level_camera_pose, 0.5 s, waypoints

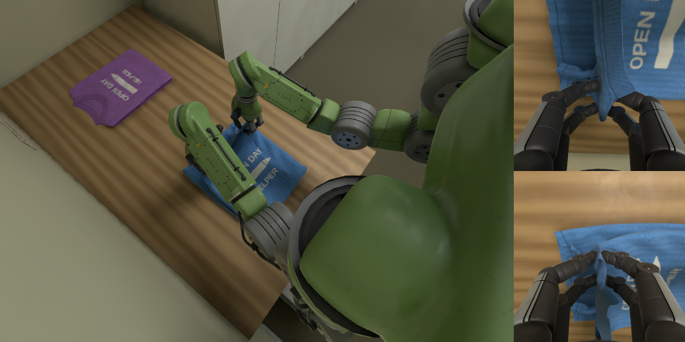R -25 744 506, -2 100 2, 78 2 -63, 0, tips 19 -8 143, 18 8 144, -18 8 144, -18 -8 144. L -149 744 351, -2 100 1, 78 2 -63, 0, tips 18 8 144, 18 -6 144, -18 -7 144, -18 9 145. Base. Camera 1576, 1 91 41, 100 -1 0
R494686377498600502578502437000t500500500i500500500m500500500r500500500 L463686338498600501578502437000t500500500i500500500m500500500r500500500 B500500500

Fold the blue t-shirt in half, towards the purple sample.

R487693382510599492577487438000t500523486i500466477m500466476r500535476 L456693343510599492577487438000t500476485i500534476m500536475r500462474
